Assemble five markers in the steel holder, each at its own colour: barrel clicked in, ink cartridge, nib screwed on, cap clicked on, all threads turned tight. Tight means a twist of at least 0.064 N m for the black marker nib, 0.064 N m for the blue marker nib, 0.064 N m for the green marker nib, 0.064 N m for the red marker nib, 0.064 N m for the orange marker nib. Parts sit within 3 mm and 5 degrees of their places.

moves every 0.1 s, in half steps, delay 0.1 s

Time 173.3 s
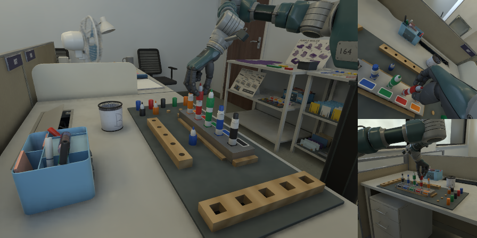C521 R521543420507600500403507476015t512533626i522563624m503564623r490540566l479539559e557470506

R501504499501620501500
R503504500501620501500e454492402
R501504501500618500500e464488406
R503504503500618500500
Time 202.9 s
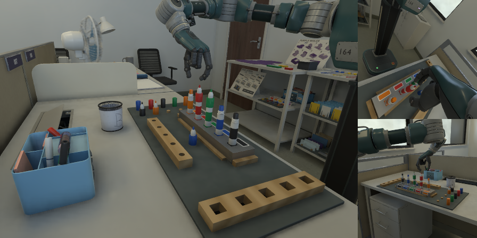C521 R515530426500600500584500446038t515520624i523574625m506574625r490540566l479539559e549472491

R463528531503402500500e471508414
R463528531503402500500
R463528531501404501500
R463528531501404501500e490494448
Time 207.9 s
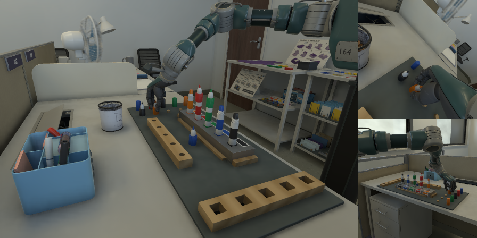C521 R480568452500600500437500578015t516533626i522564624m503563623r490540566l479539559e546480487

Rt498516495
hold
hold
R503478500
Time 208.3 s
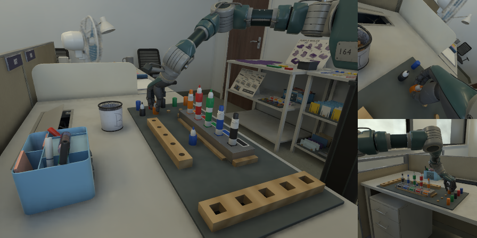C521 R480568452500600500437500578015t515534626i522565625m503564623r490540566l479539559e546480487

R506456500
R511428497501490501500
R521414490501476501500
R534408483500456500500
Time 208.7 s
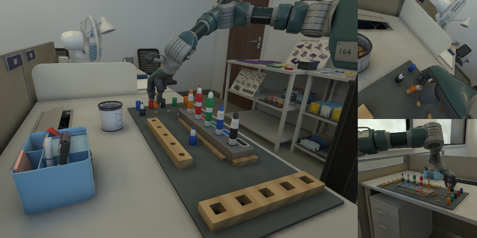C521 R482558452500600500434500575015t515534625i522565625m503564623r490540566l479539559e547477490

R548418478500438500500
R561438473500424500500e552480575
R568456469501416499500e556496577
R568468466501410499500e558520575
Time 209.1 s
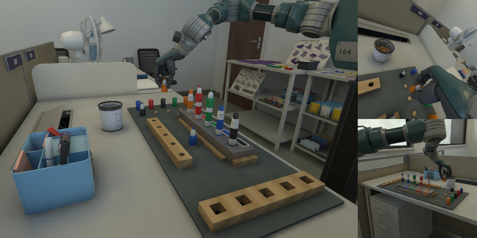C521 R492543447500600500407500537015t515534625i522565625m503564623r490540566l479539559e556470504

R568474466500410500500
R569476468500410500500
R568476466500412500500
R558478471500422500500
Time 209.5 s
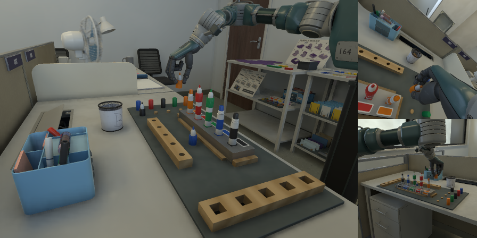C521 R506537440499600500404500473015t515534625i522565625m503564623r490540566l479539559e568474517

R548484475500436500500
R533496485499456499500
R520506492499476499500
R510510496500490500500
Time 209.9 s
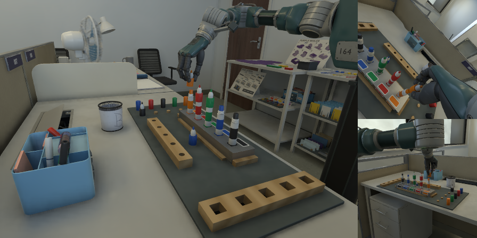C521 R514535436499600500422499437015t515534625i522565625m503564623r490540566l479539559e573476522

hold
R503502497
R501500499
hold
hold
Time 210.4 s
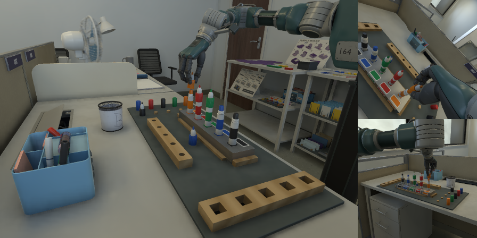C521 R515536436499600500424499435015t515534625i522565625m503564623r490540566l479539559e573477523

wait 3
R501502499499500496500
R501504499499500493500
R503506497499500493500
R503508497500500494500
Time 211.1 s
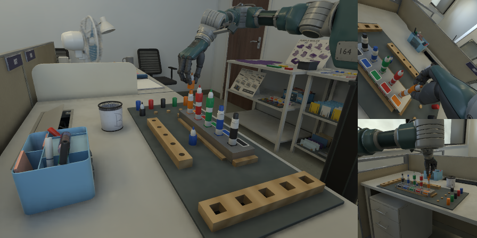C521 R515537436502600499424501435015t515534625i522565625m503564623r490540566l479539559e573477522

R503512497
R501514499
R503516500500500500500
R503516500
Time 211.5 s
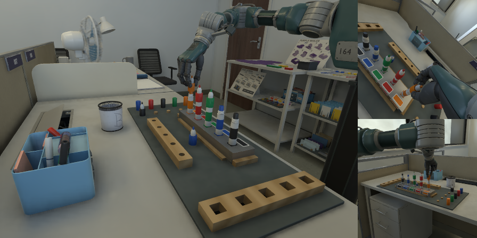C521 R515539436505600499424503435015t515534625i522565625m503564623r490540566l479539559e572477522

R504516499
R503514497500504500500
R503510497500528500500
R504506499500556500500
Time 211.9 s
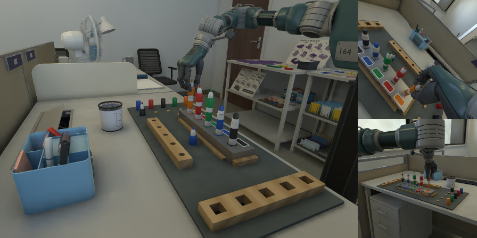C521 R515542436505600499423503436015t515534625i522565625m503564623r490540566l479539559e572477521

R503506497500580500500
R503506497501596499500e458506463
R501506496501608499500
R501506496500616500500
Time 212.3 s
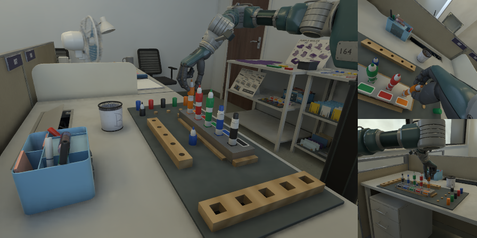C521 R515543435504600497402503482015t514535625i522565625m503565623r490540566l479539559e567477517

R501506496500618500500e430486412
R503506497501618499500e434480402
R501504499501620499500
R501504499501620499500e454492411
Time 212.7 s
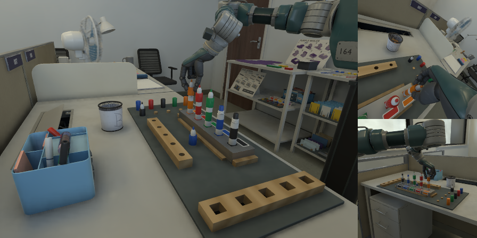C521 R514543435500600494420504560015t514534625i522565625m503565623r490540566l479539559e553475500

R503504500501618499500e465470414
R503504500501618499500e474462419
R501504501501620499500e482472433
R501504501501620499500
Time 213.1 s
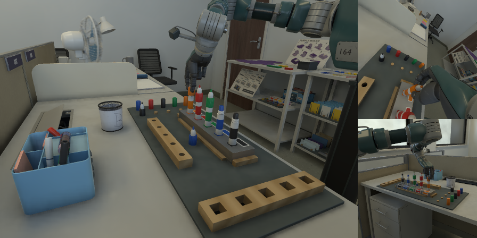C521 R513543435497600496492504600015t514535625i522565625m503565623r490540566l479539559e545470482

R501502501500620500500
R504504501499620499500
R503504503499618499500e500520508
R504504501499618499500
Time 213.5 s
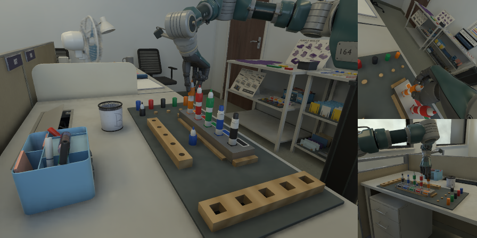C521 R513543435495600500570503572015t514534625i522565624m503565623r490540566l479539559e543471477

R504502501500620500500
R504504501499620499500
R504504501499618499500
R506502503499620499500
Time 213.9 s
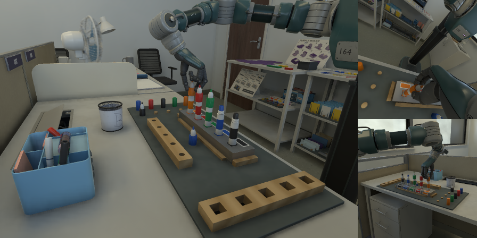C521 R513543436497600504600503496015t514534625i522565624m503565623r490540566l479539559e545474484

R506502503499620499500
R504502501499618499500
R504502501499606499500
R506502500500588500500
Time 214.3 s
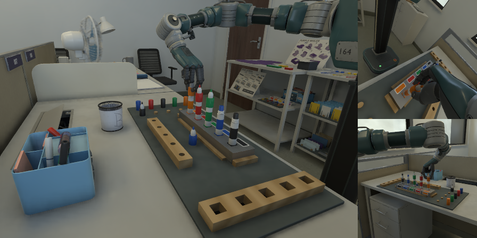C521 R514543437501600505563503423015t514534625i522565625m503565623r490540566l479539559e554476501

R504502499499556501500
R503502497499524501500
hold
hold
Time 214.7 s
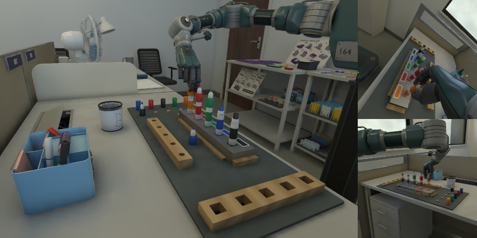C521 R514543436503600504525503403015t514534625i522565625m503565623r490540566l479539559e560477510

R503502500t500514496m501493498
Rt500506498i500498499m500497499
Rt500499500i500501500m500500499
Rt500499500m500501500
Rt500499500i500502500m500502500
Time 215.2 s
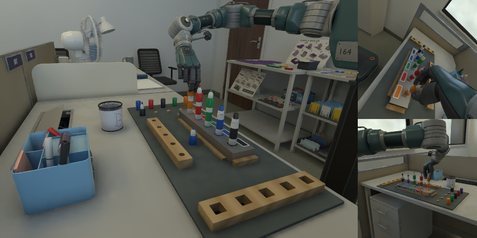C521 R514543436503600504525503403017t514533625i522566624m503565623r490540566l479539559e560477510

Rt500498499i500502500m500502500
Rt500496499i500504500m499504500
Rt501490499i500507500m501508501
Ri501506501m502508502
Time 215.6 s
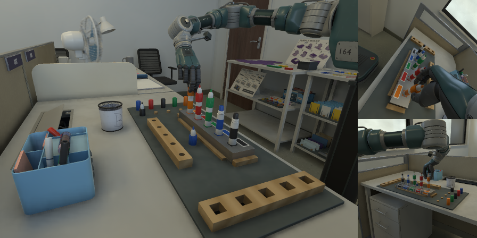C521 R514544436503600504525503403024t514530625i522569624m502569623r490540566l479539559e561477511

Ri501502501m503504502
Rt500498500i501499501m502500501
R501498499500480500500i501497500m502498501
R501500499500452500500m501497500
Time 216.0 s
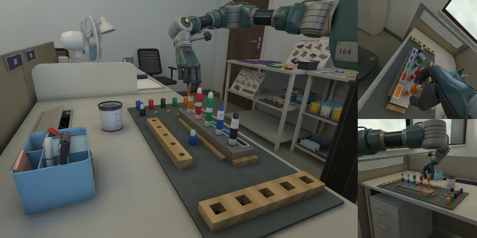C521 R514544437503600504526503404036t515522624i523572626m505574625r490540566l479539559e561477511

R501500496500422500500m501497500e454498439
R501498496500398500500
R501498496500386500500m500499500
R501498496500382500500e455498412
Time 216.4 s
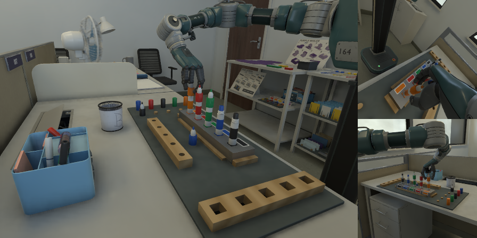C521 R514544436500600504576502435034t515522624i524571625m507571625r490540566l479539559e553477500

R501498496500382500500
R501498496500382500500
R503500497500382500500e479486436
R503498497500382500500
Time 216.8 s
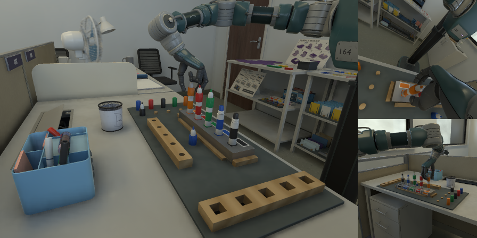C521 R513544436498600502599502514034t515522624i524571625m506571625r490540566l479539559e545476483

R501496496501382501500e492466458
R501498496501382501500
R503498497503384500500e503468492
R504498499503384500500
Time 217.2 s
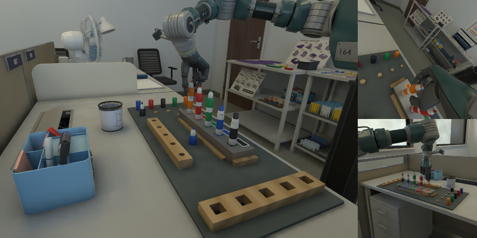C521 R513544435498600499554502584034t515522624i524571625m506571625r490540566l479539559e543470476

R503498497501384499500
R504498499501382499500
R506500500501382499500
R506498500501384501500
